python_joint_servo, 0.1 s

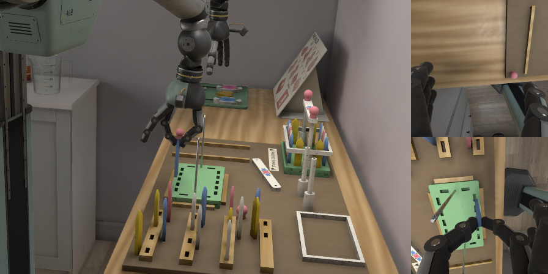R joints 108 27 -119 111 -68 13 -18, 454 -132 161, -10 -3 -99, -98 -17 10, 1, tips 0 -10 144, 23 78 145, 0 8 146, -23 81 144. L joints 144 74 -145 120 -82 10 -139, 407 427 227, 0 0 -100, 0 -100 0, 126, tips 0 76 145, 23 -74 147, 0 -74 147, -23 -74 147. Torso joints 803. Base. Camera 817 -1439 631, -21 92 -32, 97 24 7
right.servo_j([1.885, 0.473, -2.074, 1.941, -1.181, 0.226, -0.321])
right.gripper.move(0.001)
right.move_thumb(0.000, -0.010, 0.144)
right.move_index(0.023, 0.078, 0.145)
right.move_middle(0.000, 0.008, 0.146)
right.move_ring(-0.023, 0.081, 0.144)
left.servo_j([2.509, 1.291, -2.525, 2.102, -1.423, 0.167, -2.432])
left.gripper.move(0.126)
left.move_thumb(0.000, 0.076, 0.145)
left.move_index(0.023, -0.074, 0.147)
left.move_middle(0.000, -0.074, 0.147)
left.move_ring(-0.023, -0.074, 0.147)
torso.move(0.803)
base.move(0.000, 0.000, 0.000)

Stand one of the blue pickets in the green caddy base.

right.servo_j([1.827, 0.468, -2.081, 1.925, -1.163, 0.172, -0.329])
right.gripper.move(0.000)
right.move_thumb(0.000, 0.003, 0.138)
right.move_middle(0.000, -0.012, 0.135)
right.move_ring(-0.023, 0.080, 0.144)
left.servo_j([2.513, 1.294, -2.525, 2.104, -1.427, 0.167, -2.433])
